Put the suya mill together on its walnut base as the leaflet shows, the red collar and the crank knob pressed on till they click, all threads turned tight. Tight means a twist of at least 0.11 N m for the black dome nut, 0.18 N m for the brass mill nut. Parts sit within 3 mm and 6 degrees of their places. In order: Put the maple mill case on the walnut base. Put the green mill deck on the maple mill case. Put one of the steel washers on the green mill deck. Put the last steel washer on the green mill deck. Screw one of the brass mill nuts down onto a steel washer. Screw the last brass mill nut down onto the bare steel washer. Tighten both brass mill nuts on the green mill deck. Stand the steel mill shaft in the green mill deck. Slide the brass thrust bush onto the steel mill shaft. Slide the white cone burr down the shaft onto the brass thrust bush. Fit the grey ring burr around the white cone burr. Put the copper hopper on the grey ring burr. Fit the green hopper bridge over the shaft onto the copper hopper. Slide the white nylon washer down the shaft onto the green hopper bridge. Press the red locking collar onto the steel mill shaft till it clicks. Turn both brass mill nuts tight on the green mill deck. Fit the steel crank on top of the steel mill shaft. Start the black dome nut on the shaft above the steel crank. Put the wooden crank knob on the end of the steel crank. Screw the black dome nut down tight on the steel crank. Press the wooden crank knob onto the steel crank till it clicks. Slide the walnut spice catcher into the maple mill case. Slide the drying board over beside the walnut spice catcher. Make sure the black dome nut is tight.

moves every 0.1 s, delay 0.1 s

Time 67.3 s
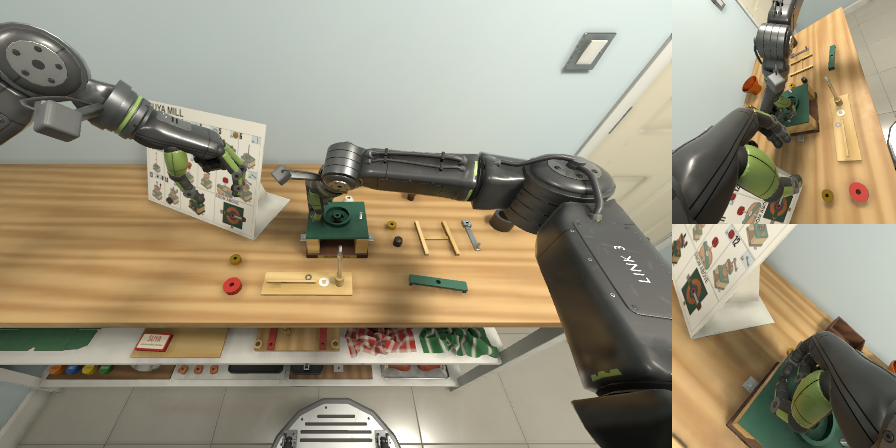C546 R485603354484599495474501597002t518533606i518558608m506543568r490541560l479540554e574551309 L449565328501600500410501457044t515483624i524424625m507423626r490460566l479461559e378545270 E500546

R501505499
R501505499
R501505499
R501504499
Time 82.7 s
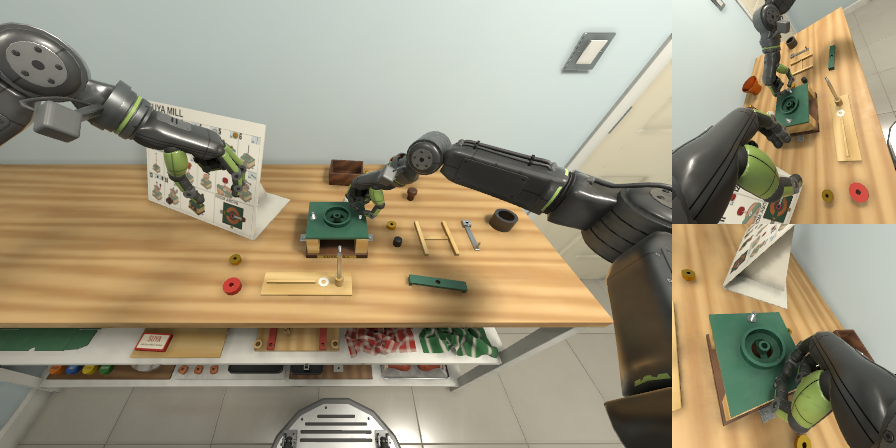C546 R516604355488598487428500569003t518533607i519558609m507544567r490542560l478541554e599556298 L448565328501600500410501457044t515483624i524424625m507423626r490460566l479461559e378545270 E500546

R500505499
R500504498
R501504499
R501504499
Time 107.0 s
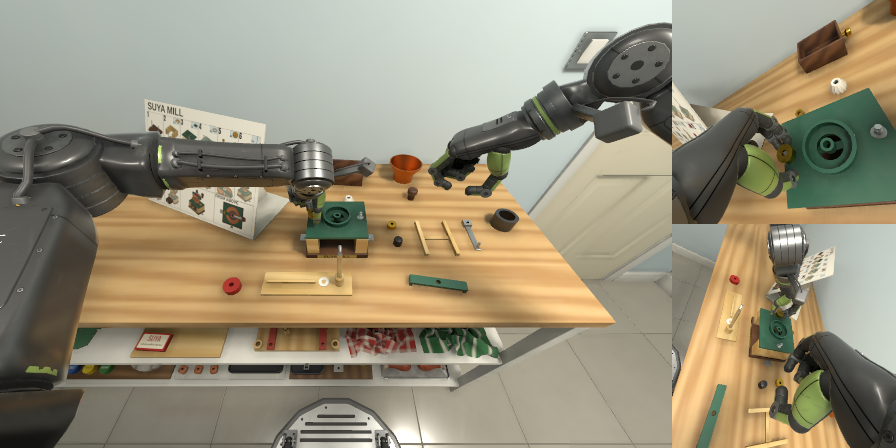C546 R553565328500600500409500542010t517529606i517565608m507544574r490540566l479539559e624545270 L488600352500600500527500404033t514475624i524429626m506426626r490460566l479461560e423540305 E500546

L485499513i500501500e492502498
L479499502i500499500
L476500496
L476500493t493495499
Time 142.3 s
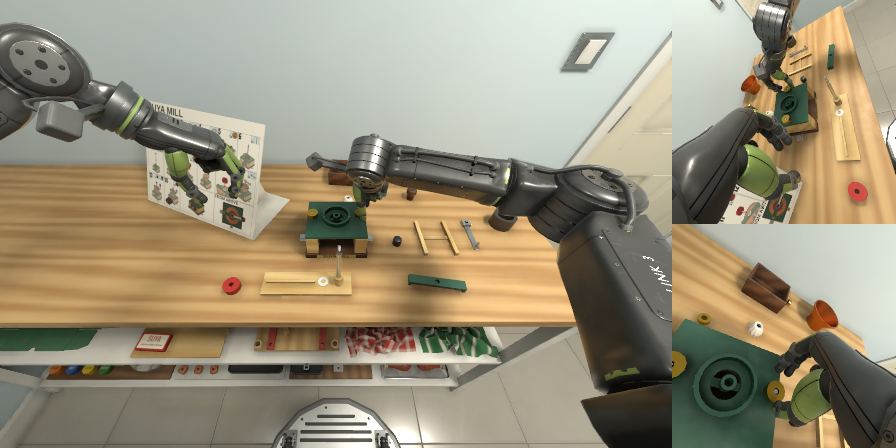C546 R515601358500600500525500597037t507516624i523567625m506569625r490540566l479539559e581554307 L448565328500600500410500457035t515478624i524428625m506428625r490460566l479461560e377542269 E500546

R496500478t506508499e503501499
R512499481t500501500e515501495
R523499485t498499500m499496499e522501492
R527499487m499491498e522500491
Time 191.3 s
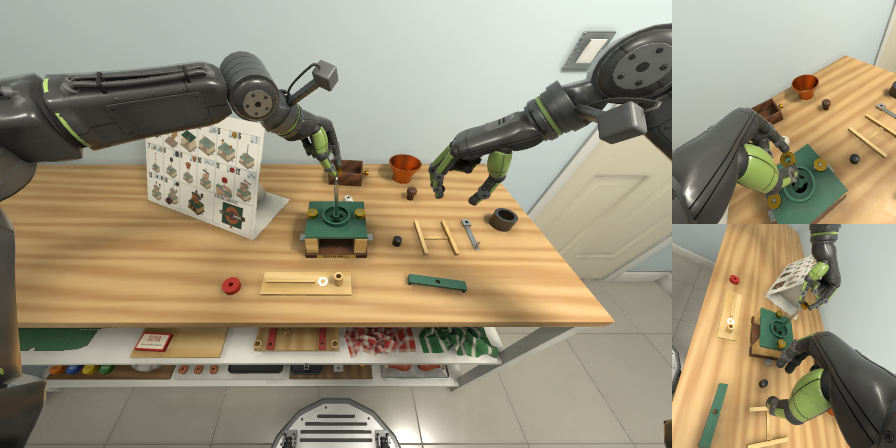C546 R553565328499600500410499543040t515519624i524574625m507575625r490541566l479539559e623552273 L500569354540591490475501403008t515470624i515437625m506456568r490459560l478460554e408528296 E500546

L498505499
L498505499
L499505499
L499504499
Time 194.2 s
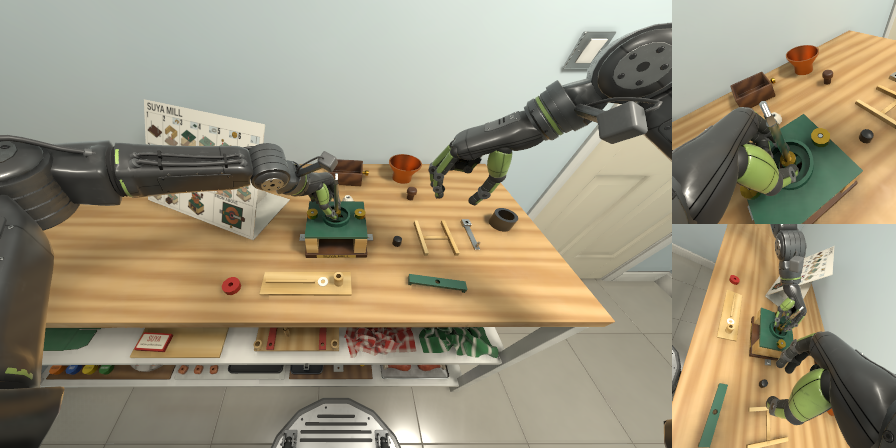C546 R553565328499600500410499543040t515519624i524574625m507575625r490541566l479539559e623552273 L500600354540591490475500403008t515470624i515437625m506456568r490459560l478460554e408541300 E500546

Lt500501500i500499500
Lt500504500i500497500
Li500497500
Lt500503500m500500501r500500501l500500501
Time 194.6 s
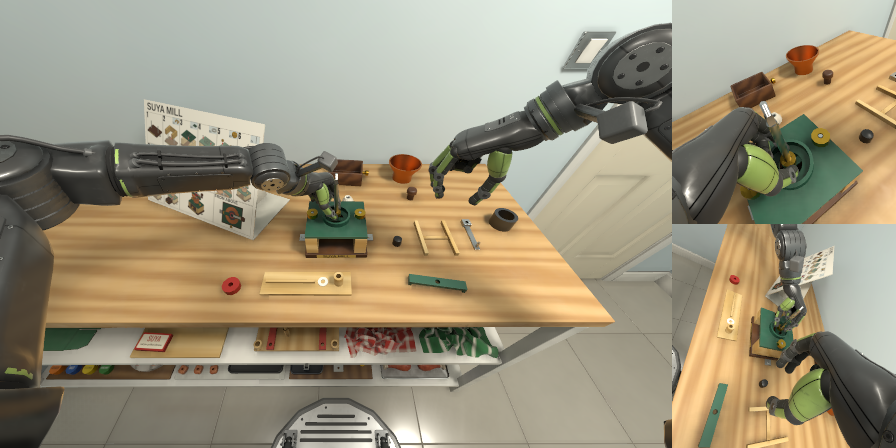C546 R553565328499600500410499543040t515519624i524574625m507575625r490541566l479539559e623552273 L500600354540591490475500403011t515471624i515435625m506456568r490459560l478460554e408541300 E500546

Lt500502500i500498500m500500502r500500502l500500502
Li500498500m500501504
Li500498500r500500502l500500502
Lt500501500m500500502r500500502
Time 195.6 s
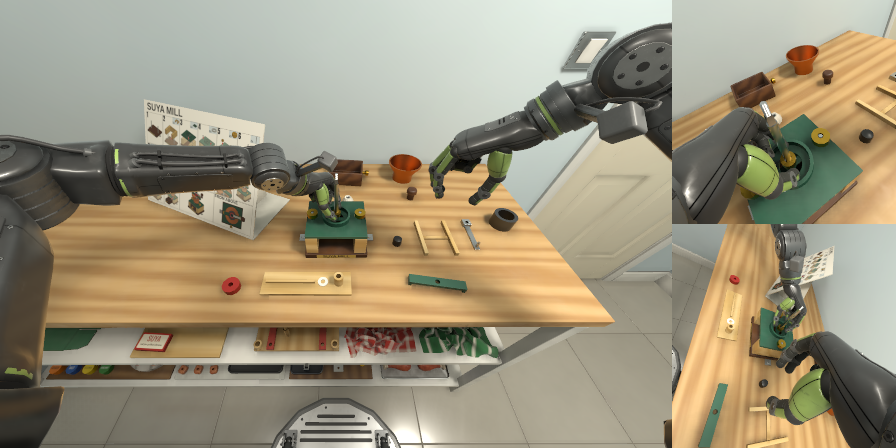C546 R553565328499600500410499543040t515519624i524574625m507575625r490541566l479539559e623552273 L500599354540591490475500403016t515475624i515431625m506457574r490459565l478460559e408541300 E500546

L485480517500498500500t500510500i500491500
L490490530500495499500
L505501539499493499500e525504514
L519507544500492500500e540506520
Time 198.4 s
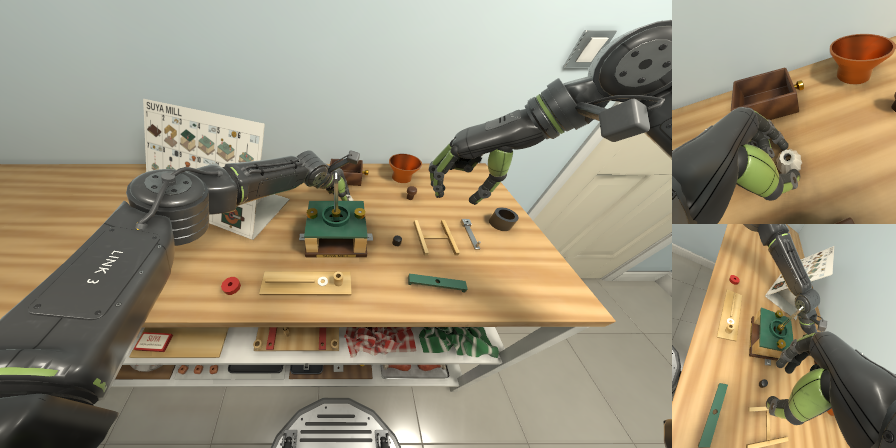C546 R553565328499600500410499543040t515519624i524574625m507575625r490541566l479539559e623552273 L509620392543590500500500400018t515476624i516431625m506456574r490460566l479461560e440558310 E500546

Lt500495500i500504500
Li500505500
Lt499500500i500505500
Lt500497499i500503499
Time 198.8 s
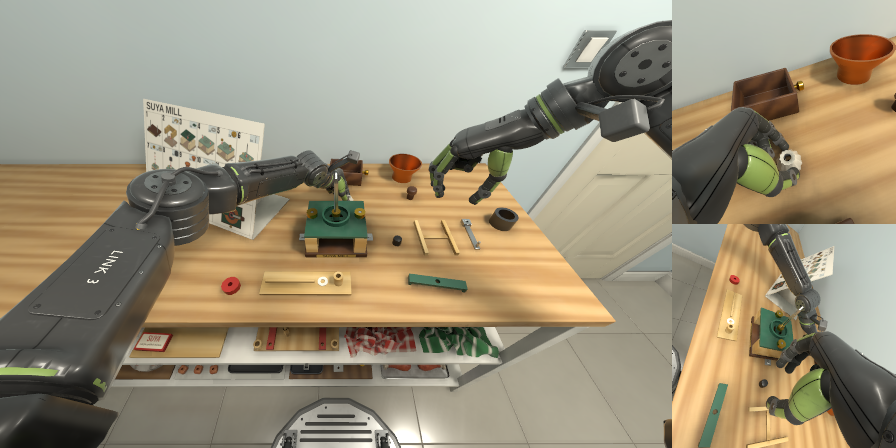C546 R553565328499600500410499543040t515519624i524574625m507575625r490541566l479539559e623552273 L509619392543590500500500400014t515474625i516433626m506456574r490460566l479461560e440558310 E500546

Lt500492498i500507498m500500498r500500498l500500498
Lt501489498i501507498m500500497r500500497
Li501508498m500500497r500500497l501500497
Lm500500497r500500497
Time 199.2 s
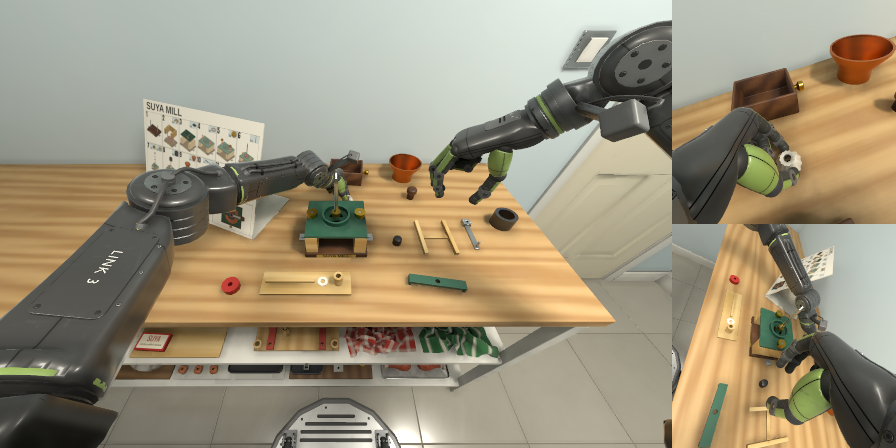C546 R553565328499600500410499543040t515519624i524574625m507575625r490541566l479539559e623552273 L509619392543590500500500400013t515473624i515435625m506456572r490460564l479461558e440558310 E500546

Lm500500497r500500497l501499498
Lm500500497r500500497l500500498
hold
L499497499m500500497r500500497l500500498
L499484498
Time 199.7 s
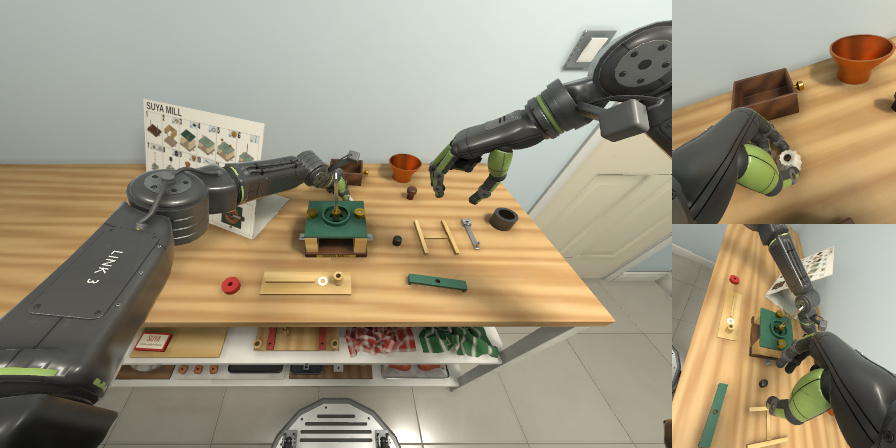C546 R553565328499600500410499543040t515519624i524574625m507575625r490541566l479539559e623552273 L509619392543590500500500400012t515473625i515435625m506456568r490460560l479460555e440558310 E500546

L498470496500501500500m500500497r500499498l500499498
L497467493500505500500
L497470490500510500500t500494499i500506499m500499498l500499499
L496467487500514500500t500493498i501507498r499498499
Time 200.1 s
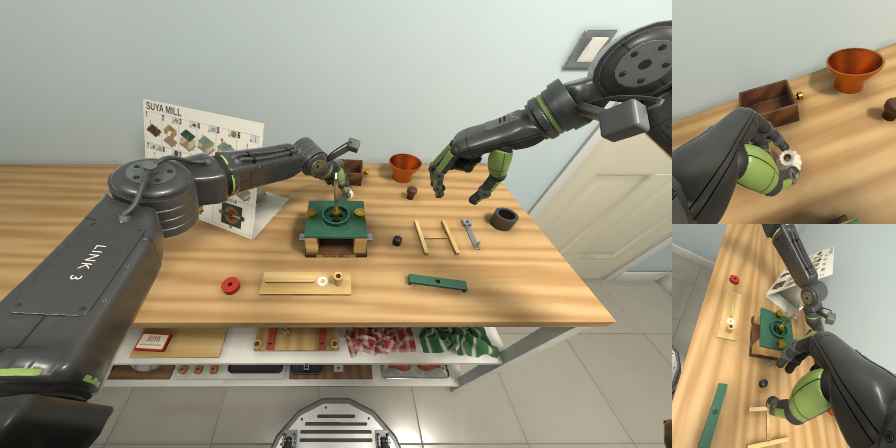C546 R553565328499600500410499543040t515519624i524574625m507575625r490541566l479539559e623552273 L508610391543590499497500400012t515473625i515435625m507456565r490459558l478459553e437553310 E500546

L495463484500516500500t500492498i501508498e485489498
L495461482500517500500t500491498i501509498e486487497
L495460482500518499500r500499499l500500499
L495462483499518499500
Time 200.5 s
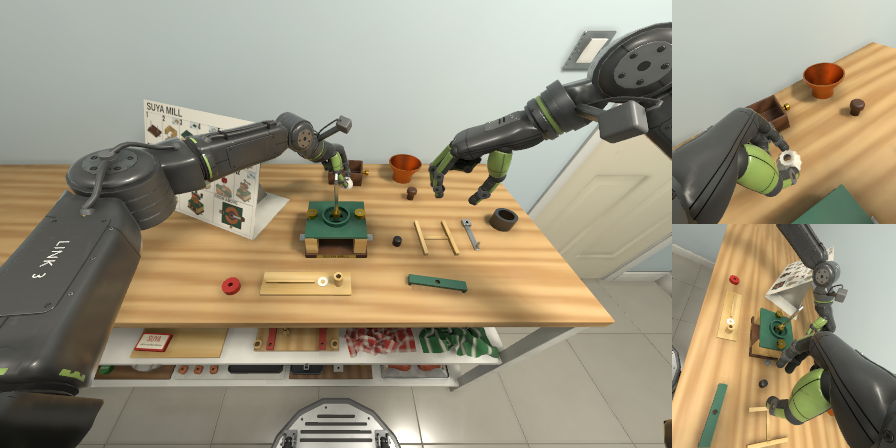C546 R553565328499600500410499543040t515519624i524574625m507575625r490541566l479539559e623552273 L507595384541591489475500403013t515473624i515435625m507455564r490458557l478459552e430549308 E500546

L495463483499517500500t501491498m500500499
L496468484500517500500
L496471484500517500500
L495468478499517500500
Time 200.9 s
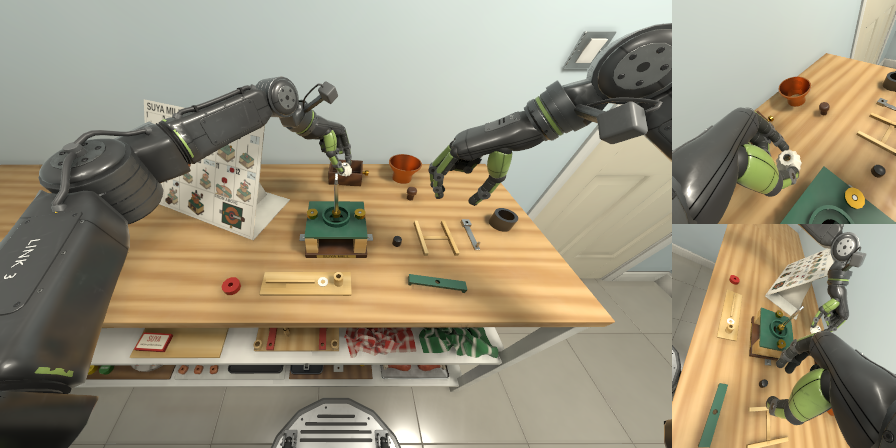C546 R553565328499600500410499543040t515519624i524574625m507575625r490541566l479539559e623552273 L505580377537591479450500413013t515473624i515435626m507455563r490457556l478459551e427546308 E500546

L493464472499517500500e495487496
L491465468500517499500e491487496
L491468467500517499500e492489496
L493475472500515500500
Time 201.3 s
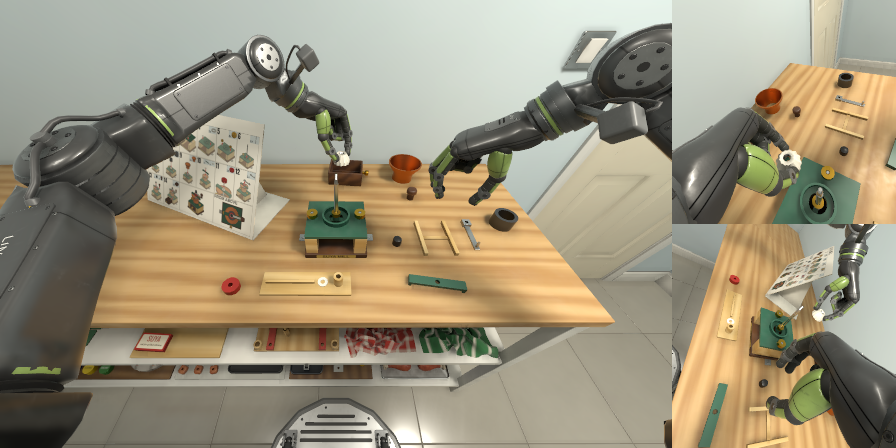C546 R553565328499600500410499543040t515519624i524574625m507575625r490541566l479539559e623552273 L502566366530590470430500429013t515473624i515435626m507455563r490457556l478459551e425541306 E500546

L495483478499514500500
L497498486499512500500
L498511492499509500500
L498517496500505500500
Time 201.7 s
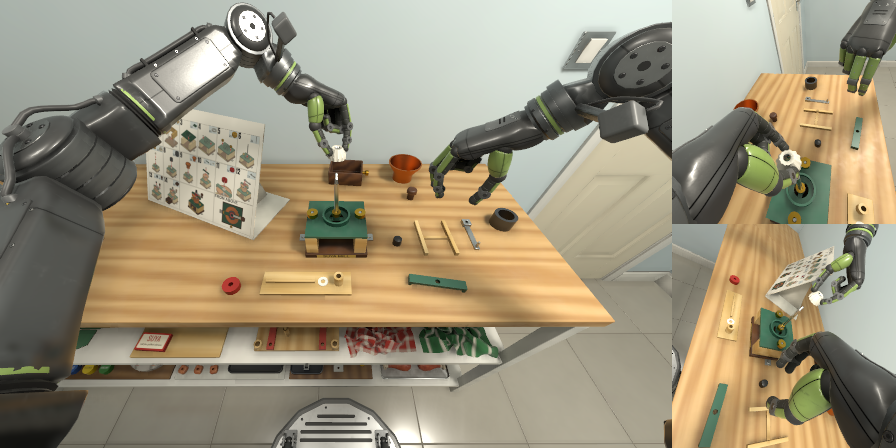C546 R553565328499600500410499543040t515519624i524574625m507575625r490541566l479539559e623552273 L500559356523590464416500446013t515473624i515435626m507455563r490457556l478459551e424539306 E500546

L498515498500502500500
L498508498
L499502498
Lt500494498i501506498m500500501
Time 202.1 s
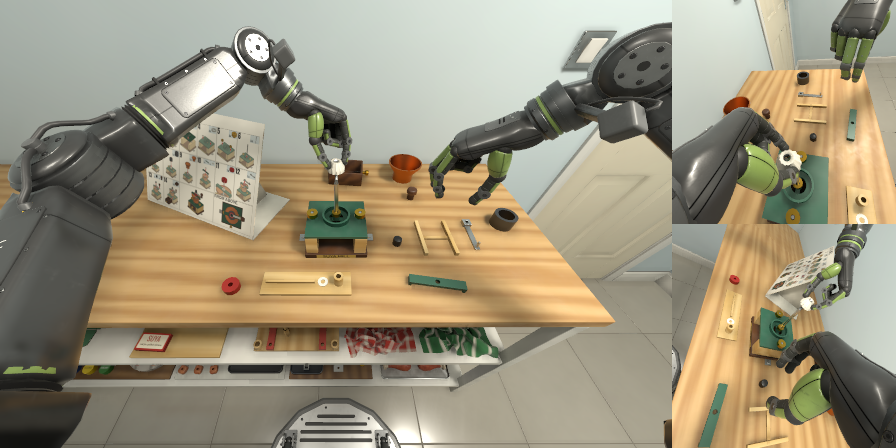C546 R553565328499600500410499543040t515519624i524574625m507575625r490541566l479539559e623552273 L500565355521590463414500450013t515473624i515435626m507455563r490457556l478459551e423543306 E500546

Lt500496499i501504499m500500502r500501502l501500501
Lm500501503r500501503l501501502
L499498498503500502500m500501503r500501503l501501503
L499497497506500503500m500500503
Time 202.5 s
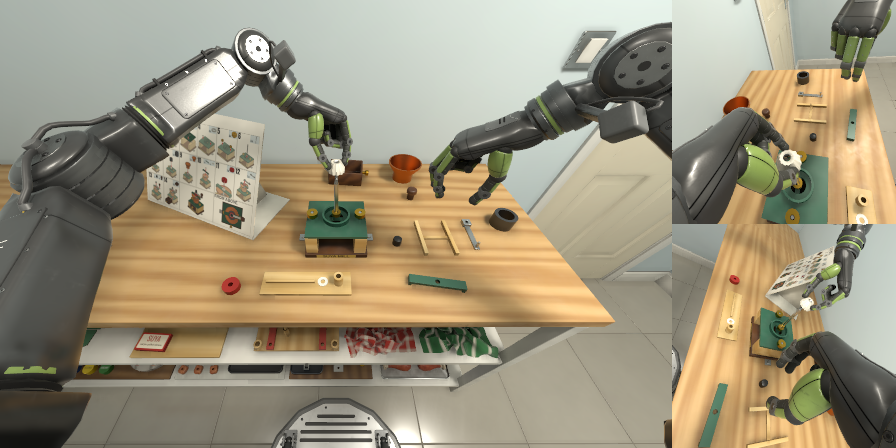C546 R553565328499600500410499543040t515519624i524574625m507575625r490541566l479539559e623552273 L500565355521590463414499450013t515473624i515434626m507456564r490458558l478459552e423543306 E500546

L499497497
hold
hold
L499499499
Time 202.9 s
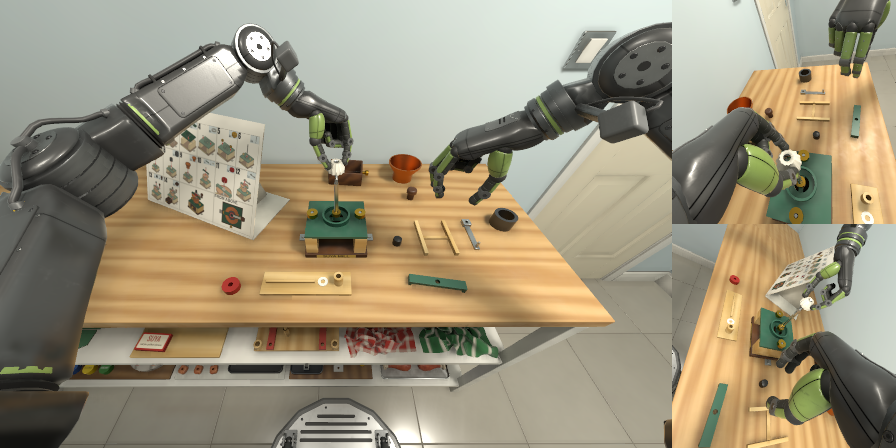C546 R553565328499600500410499543040t515519624i524574625m507575625r490541566l479539559e623552273 L500565355519593467414500449013t515473624i515434626m507456567r490458560l479460554e422542306 E500546

hold
L499499498501500501500
L499500498502500501500
L499501498
L498504498
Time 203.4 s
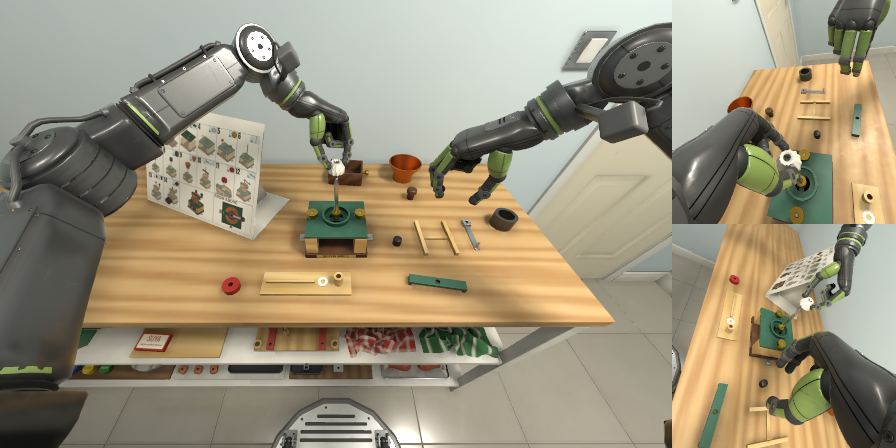C546 R553565328499600500410499543040t515519624i524574625m507575625r490541566l479539559e623552273 L500565355518593469414500450013t515473624i515434626m507456567r490458560l479460554e422542306 E500546

L498505499
L499504499
L500504499
L499505499
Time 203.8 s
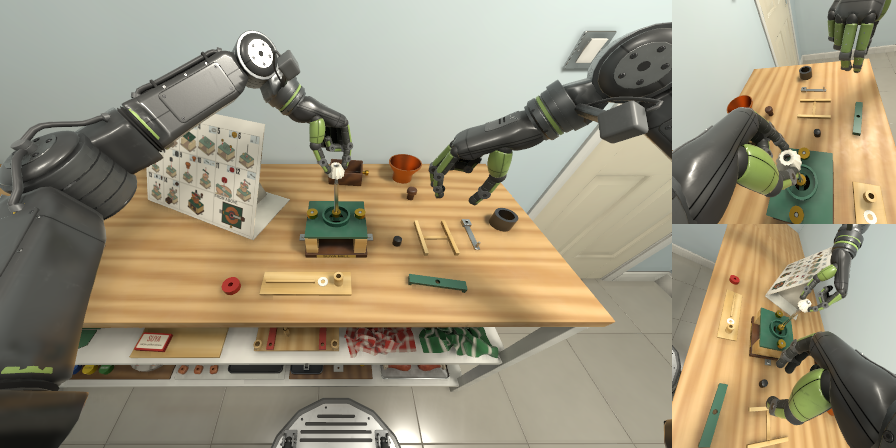C546 R553565328499600500410499543040t515519624i524574625m507575625r490541566l479539559e623552273 L500568355518593469414500449013t515473624i515434626m507456567r490458560l479460554e421543305 E500546

L499505498
L499504498e500499500
L499504499
L499504499
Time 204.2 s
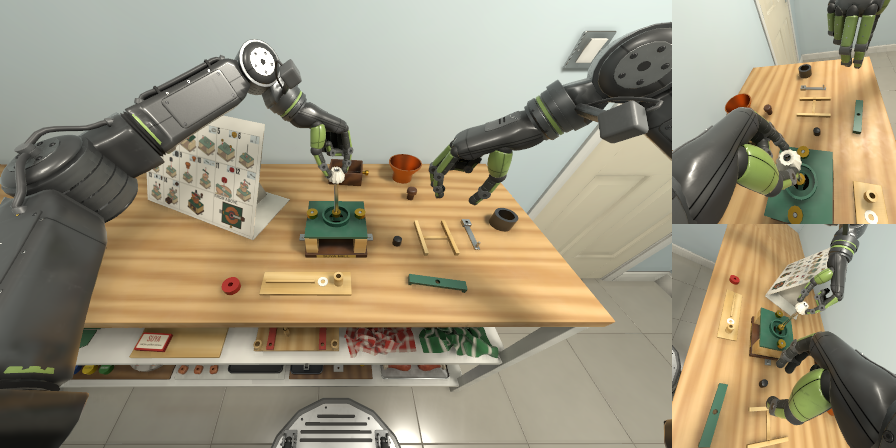C546 R553565328499600500410499543040t515519624i524574625m507575625r490541566l479539559e623552273 L500570355518593469414499450013t515473624i515434626m507456567r490458560l479460554e421544305 E500546

L499505499
L498505499
L498504499
L499504498
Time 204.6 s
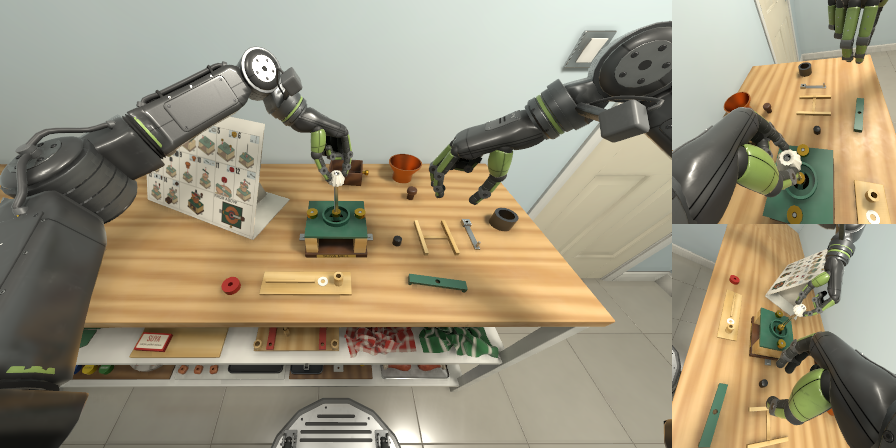C546 R553565328499600500410499543040t515519624i524574625m507575625r490541566l479539559e623552273 L500573355518593469414500450013t515473624i515434626m507456567r490458560l479460554e420545305 E500546

L499504498
L499498499
L499495500
hold
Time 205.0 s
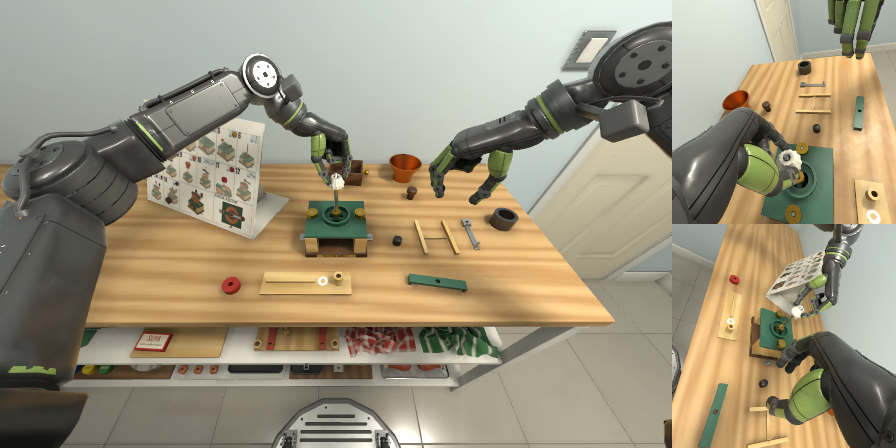C546 R553565328499600500410499543040t515519624i524574625m507575625r490541566l479539559e623552273 L500574355518593469414500449013t515473624i515434626m507456567r490458560l479460554e420545306 E500546

hold
hold
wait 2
L498499498
L498500497
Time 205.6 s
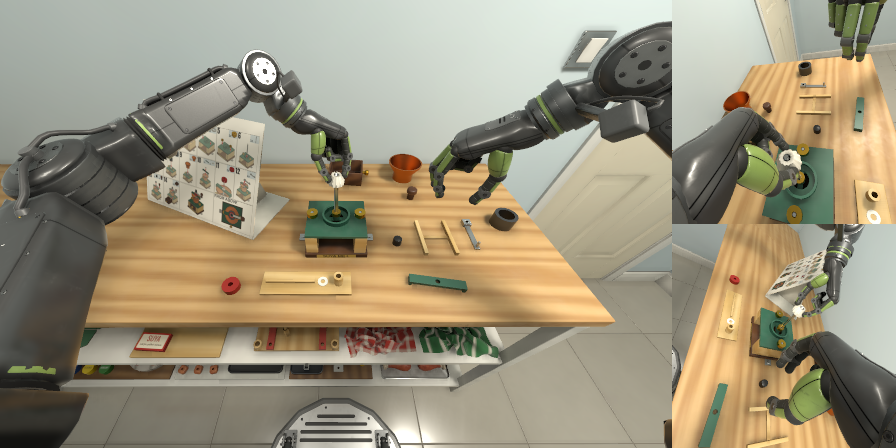C546 R553565328499600500410499543040t515519624i524574625m507575625r490541566l479539559e623552273 L500573355518593469414500450013t515473624i515434626m507456567r490458560l479460554e420545305 E500546

L499502498
L499502499
L499501499
hold
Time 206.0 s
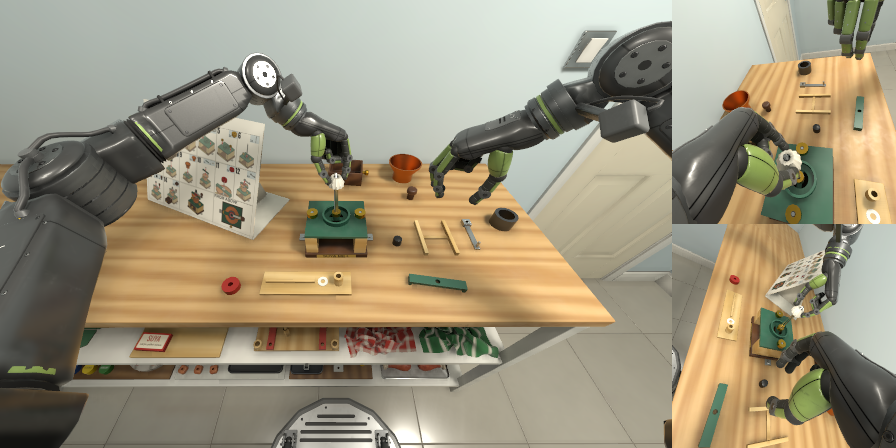C546 R553565328499600500410499543040t515519624i524574625m507575625r490541566l479539559e623552273 L500574355518593469414500450013t515473624i515434626m507456567r490458560l479460554e420546305 E500546

hold
hold
L499507499
L499515499
L498520498500500499500
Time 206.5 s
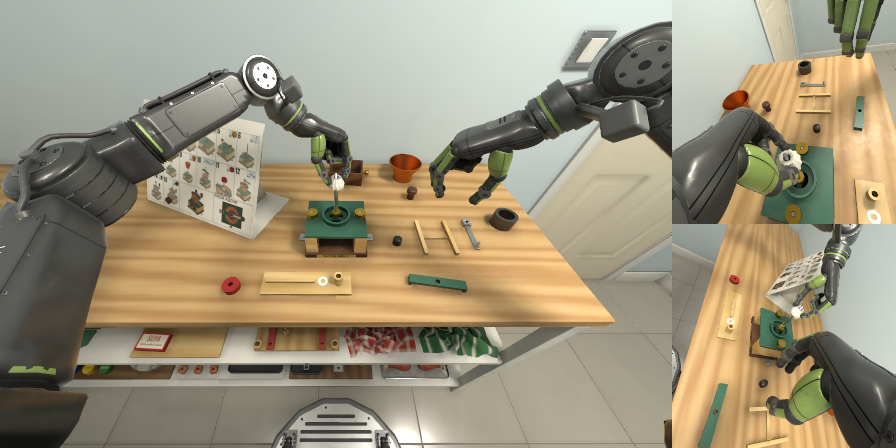C546 R553565328499600500410499543040t515519624i524574625m507575625r490541566l479539559e623552273 L500576355518593469414500449013t515473624i515434626m507456567r490458560l479460554e419547305 E500546

L498520498
L499521499
L499521499
L499520498e498509500
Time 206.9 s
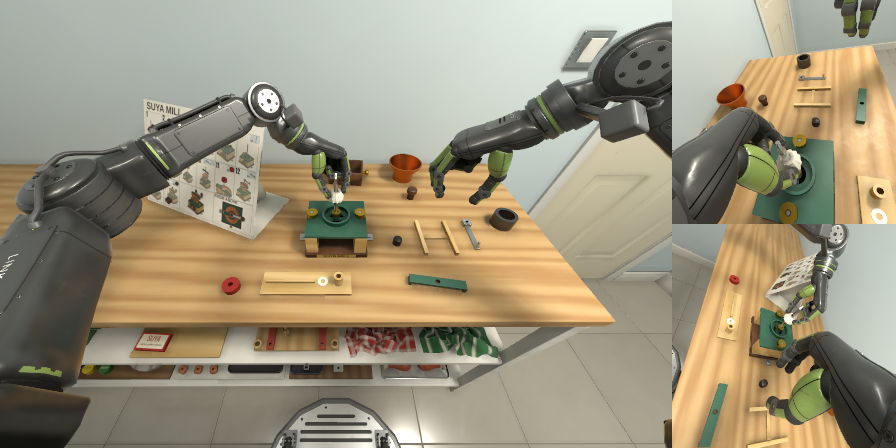C546 R553565328499600500410499543040t515519624i524574625m507575625r490541566l479539559e623552273 L500585355519593469414500449013t515473624i515434626m507456567r490458560l479460554e418552305 E500546

L499518498e499505500
L499513499e501507500
L499509499e501507500
hold
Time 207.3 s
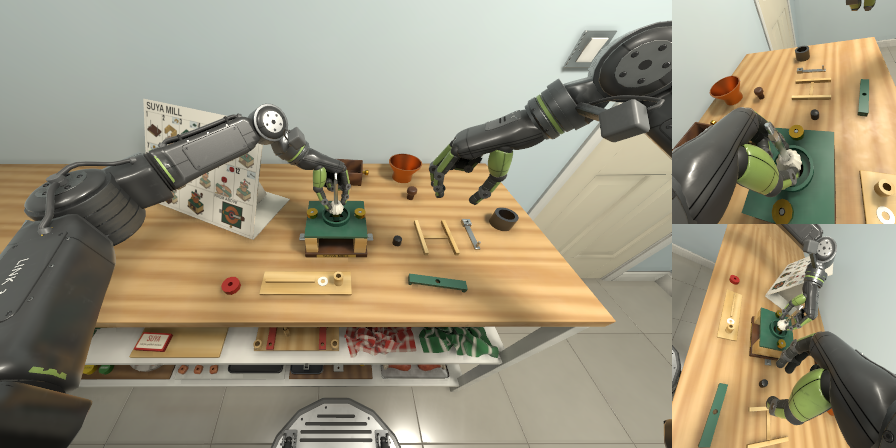C546 R553565328499600500410499543040t515519624i524574625m507575625r490541566l479539559e623552273 L500594354519593469414500450013t515473624i515434626m507456567r490458560l479460554e417556305 E500546

L499501499
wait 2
Lt500497500i500503500
Lt501500500i500501500
Lt500502500i500498500
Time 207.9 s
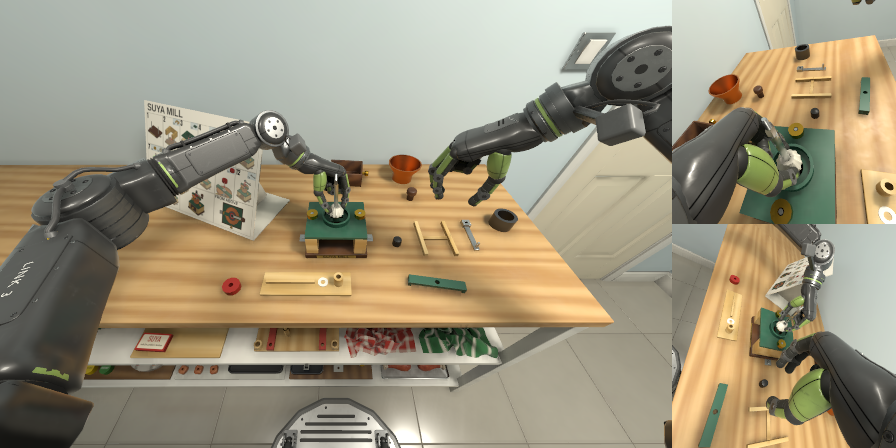C546 R553566328499600500410499543040t515519624i524574625m507575625r490541566l479539559e623552273 L500595355519593469414500449013t515473624i515434626m507456567r490458560l479460554e417557305 E500546

Lt500504500i500495500
Lt500505500i500493500m500500502r500501502l500500501
Lm500501503r500502503l500501502
Lt500502500i500498500m500501505r500501504l500502503
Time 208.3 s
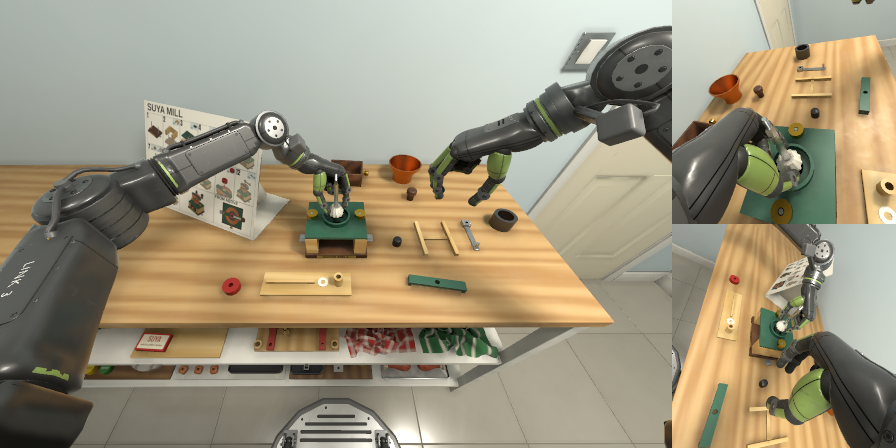C546 R553566328499600500410499543040t515519624i524574625m507575625r490541566l479539559e623552273 L500596355519593469414500449020t515477625i515429626m507456568r490459560l479460555e417557305 E500546

Lm500500504r500500504
Lm500500503r500500502l501500502
Lr500500502
Ll500500501
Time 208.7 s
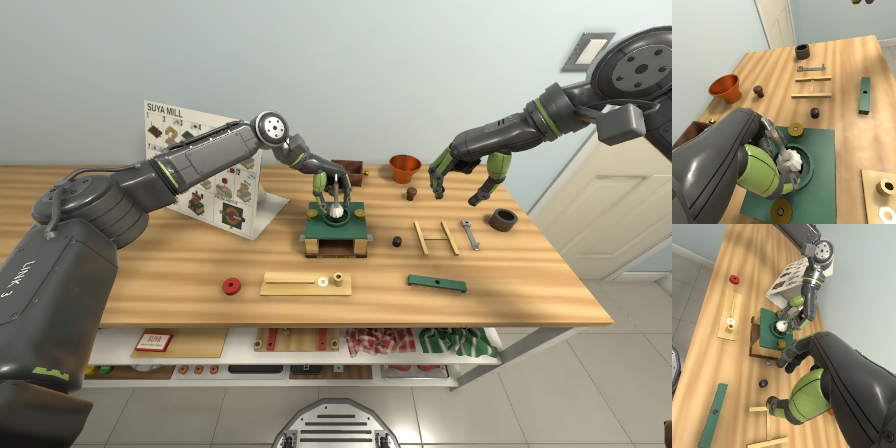C546 R553566328499600500410499543040t515519624i524574625m507575625r490541566l479539559e623552273 L500596354519593469414500449022t515479625i515427626m507457573r490460565l479461558e417557305 E500546

Ll500500501
hold
R506502503499504500500t500488500i500512500m500512500 L497492502m500500501
R518508510497511502500t500481500i500519500m500519500 L493480509
R530514517496517503500 L485474512501500501500
R537518521495521504500 L475476509503501502500
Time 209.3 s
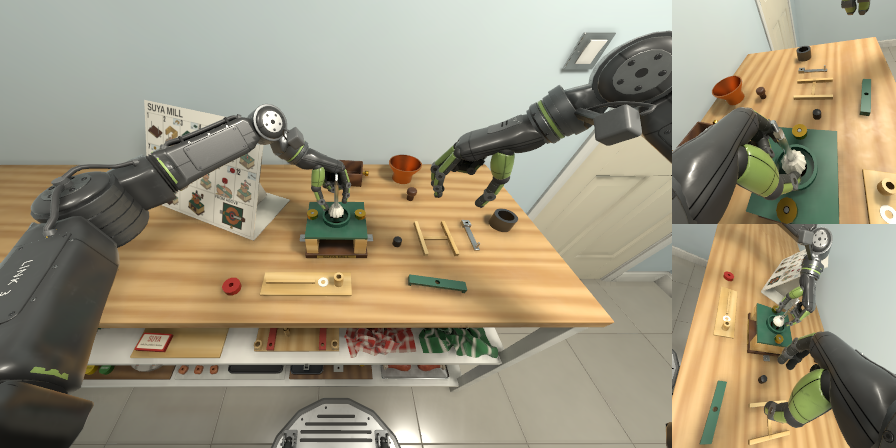C546 R557567330498600498413499550062t515509625i524586626m507586625r490541566l479539559e624553271 L499592357519593469414500449022t515479625i515427626m507457574r490460566l479461559e419555305 E500546

R540520522494523505500 L466478498505501502500
R541520523495524505500 L460479482507502503500e463486482
R540520522496524505500 L458479471508502504500e457485476
R541520522496524505500 L458479467508502505500
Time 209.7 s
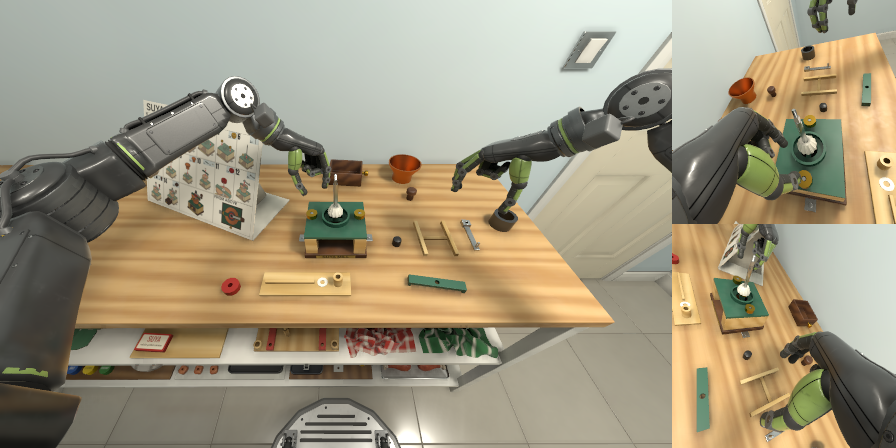C546 R574576340488599491435499576078t515500624i524593625m507593625r490541566l479539559e627556264 L485582356515596476413501451022t515479625i515427626m507457574r490460566l479461559e408549301 E500546

R543519523497525506500 L460479468508502504500
R543520523498524506500e502503495 L460481469507503504500
R542521522498524506500e502501495 L461481470507503504500
R541521522499524507500 L463482472507502504500
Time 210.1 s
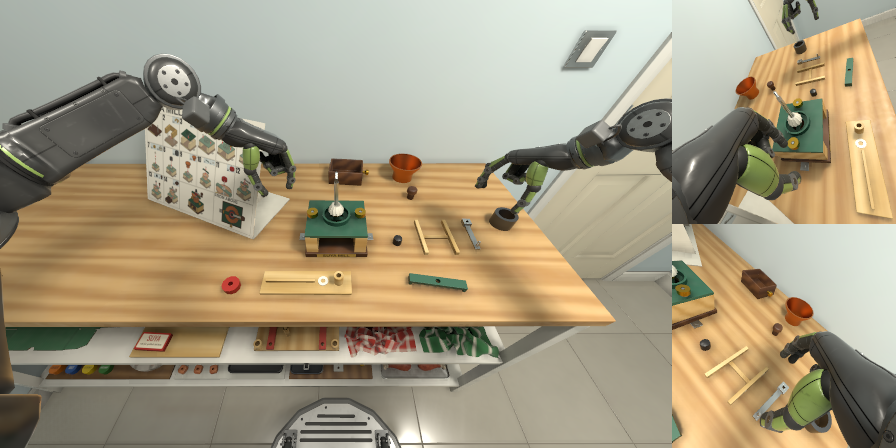C546 R593585351476597492467499594078t515500624i524593625m507593625r490541566l479539559e629558261 L467573343508599487411501454022t515479625i515427626m507457574r490460566l479461559e391545288 E500546

R541520522500524507500 L467484474506502503500
R541519521500524507500 L472486478505502503500
R535517519501523507500 L478489482504501502500
R526513514501521506500 L482491486503501502500
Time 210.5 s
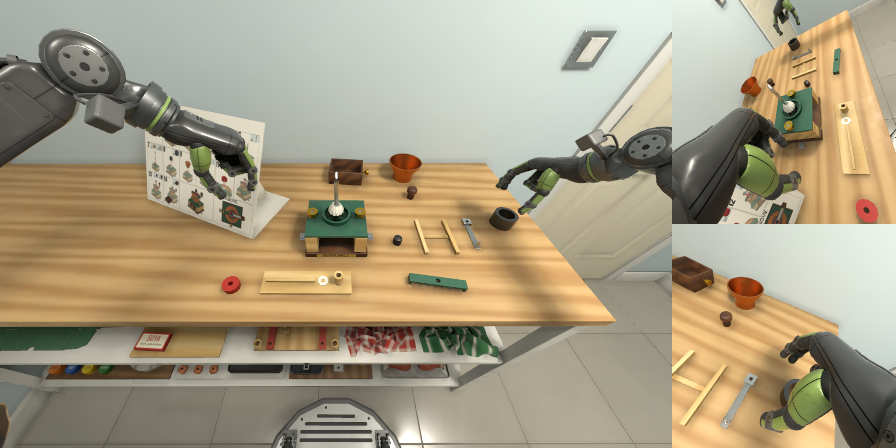C546 R611594362464593502503500600078t515500624i524593625m507593625r490541566l479539559e629559261 L453566332502600498410501456022t515479625i515427626m507457574r490460566l479461559e380544275 E500546

R518513509501515504500 L488494491
R514517507501507501500 L494497495
R510520506 L498499498500500500500
R504518503
